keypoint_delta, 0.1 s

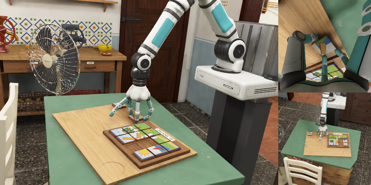R 27 471 1057, 0 100 0, 60 0 -80, 68, tips 0 -43 147, 112 -36 129, 25 33 147, -24 33 146, -112 -36 129. Base. Camera 500, 3 32 95, 100 -8 0

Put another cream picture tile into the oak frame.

R500500500508500489492500511t500509500i500500500m496495500r504495500l500500500
